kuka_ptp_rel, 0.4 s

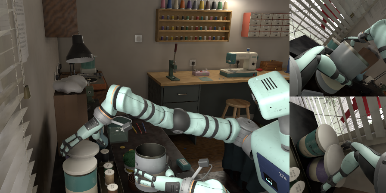R joints 120 30 -38 35 75 -98 27, 786 -138 131, 14 -27 -95, 94 35 4, 81, tips 13 -26 94, 18 106 93, 3 107 95. L joints 71 37 -33 120 31 -58 149, 593 -44 99, 22 -98 0, -98 -22 -1, 81, tips 13 11 103, 18 -89 104, 4 -86 105. Torso joints 91. Camera 789 618 539, -24 -92 -29, -97 25 2

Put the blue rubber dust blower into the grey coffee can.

R: PTP_REL {A1 1.71, A2 0.66, A3 0.45, A4 0.63, A5 -0.93, A6 0.74, A7 0.05}
L: GRIP(70.8)
L: SET_thumb({thumb_x 0.7, thumb_y 1.4, thumb_z 0.0})
L: SET_middle({middle_x -0.2, middle_y 2.2, middle_z 0.1})
